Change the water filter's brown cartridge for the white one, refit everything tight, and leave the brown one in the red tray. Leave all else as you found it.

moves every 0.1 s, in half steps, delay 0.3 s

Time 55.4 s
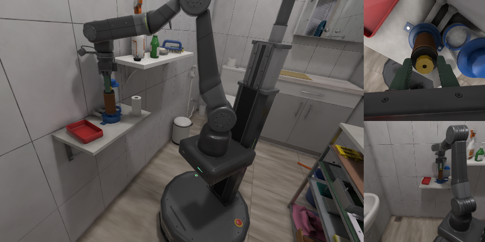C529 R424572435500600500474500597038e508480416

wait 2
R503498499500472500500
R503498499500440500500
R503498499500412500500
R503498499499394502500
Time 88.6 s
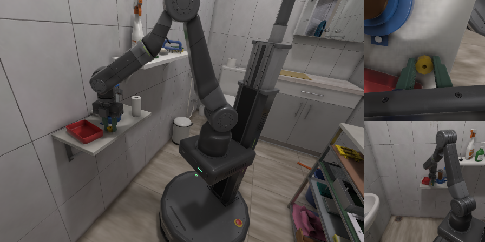C529 R432610410500600500599500486026e497485405

hold
hold
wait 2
R503498499
hold
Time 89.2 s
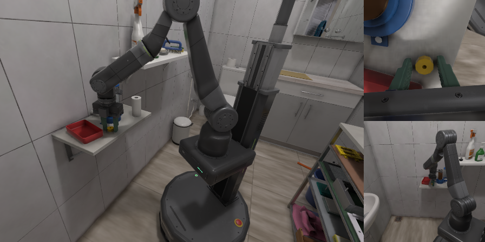C529 R432610410500600500599500486039e497485405

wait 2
R502488501
R502476501502498501521
R503456508509488500500
R505440516519476498500
R507430526533462501500
R507426535545448504500
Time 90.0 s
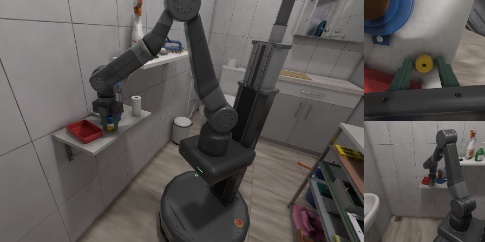C529 R432608410500600501599500487039e499485405

R506422541551440510500
R504422542551438514500
R499422542550438520500
R495426542547440526500
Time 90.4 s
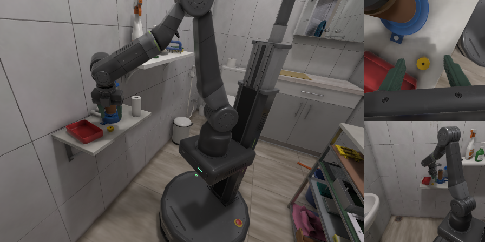C529 R433594415496597522599500514060e508480404

R485440544542450528500
R473458545535464529500
R463478544526480524500
R459492542520490519500
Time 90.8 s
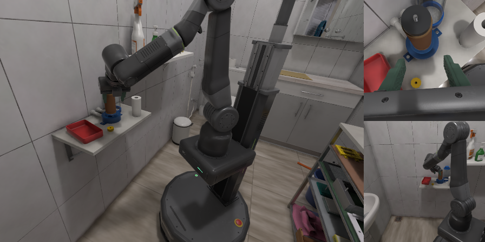C529 R433577424467581548583500556060e524475407

R465498534513496513500
R478500522509500509500
R490498511
hold
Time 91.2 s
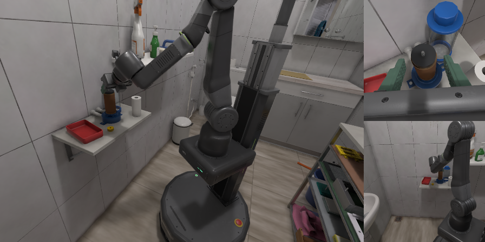C529 R427572432447565555572500570060e524474410

hold
hold
R503504499
R501508498500500500475
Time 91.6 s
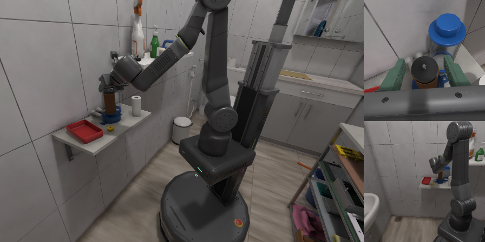C529 R423572436443559558571500570060e521475411

R500506500
hold
hold
hold
hold
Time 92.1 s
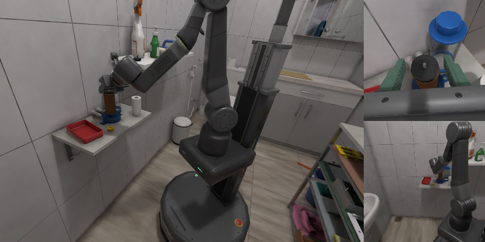C529 R423573436443559558571500570054e520475411

R503500499500500500495
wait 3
R500494500
R500486500
R503474499
R503466499
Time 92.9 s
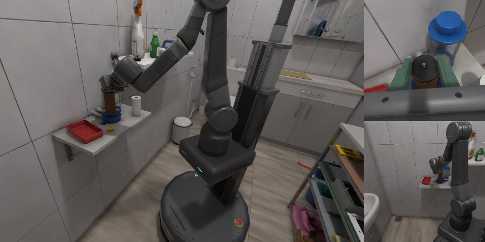C529 R423573436443559558571500570040e520475411

R508462497
R517462493
R542476483
R565492472
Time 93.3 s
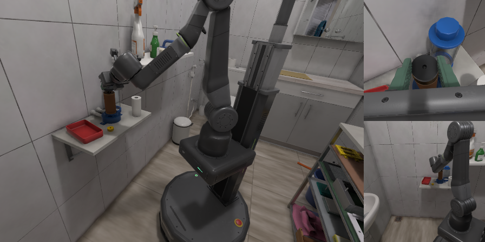C529 R423568436443559558571500570040e524474411

R574520468
R571548470
R550580480
R528604489500500500500
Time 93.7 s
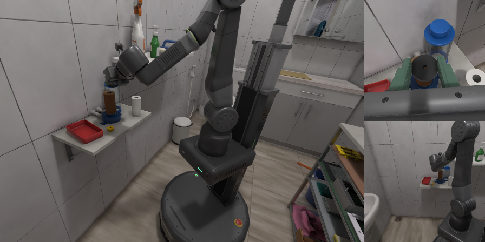C529 R431563433443559558571500570040e534472411

R509620496
R503622499
R500610500
R501590498
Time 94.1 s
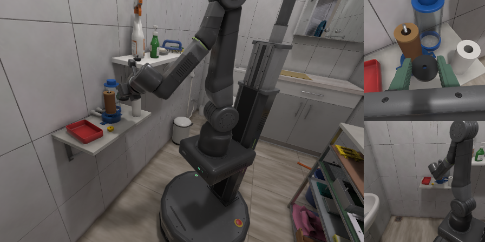C529 R442579428443558558571500570040e528473409

R503562499
R503536499
R502518501
R502508501
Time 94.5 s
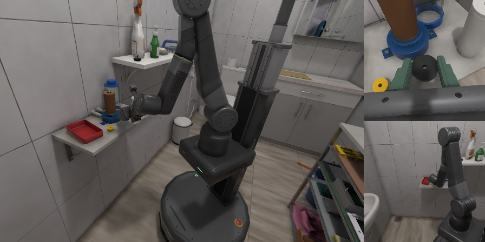C529 R442602428443558558571500570040e502483405

hold
hold
R500498500500500500520
hold
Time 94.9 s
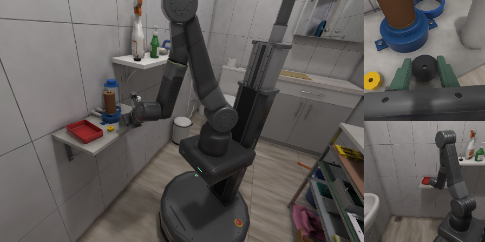C529 R442608428443559558571500570040e496486405

hold
hold
hold
hold
R500486500500500500508
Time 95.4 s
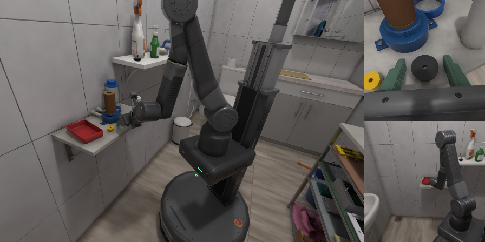C529 R442608428443559558571500570060e496486405

R496466498
R488436496501500503500
R476414495503500504500
R461408498504500504500
R450416506504500504500
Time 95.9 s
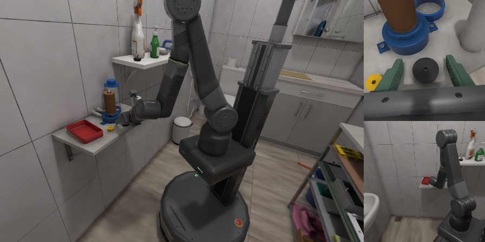C529 R441605428443559558571500570068e500484405

R444442523
R446470538
R453490541502500501500
R465498534
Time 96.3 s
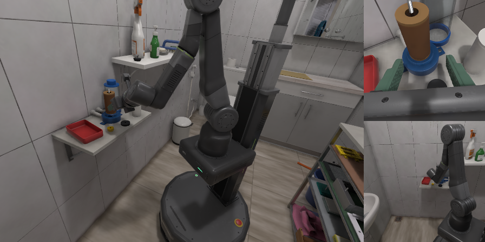C529 R434587428441556559571500570068e514478407

R478500522
R489500513
hold
hold
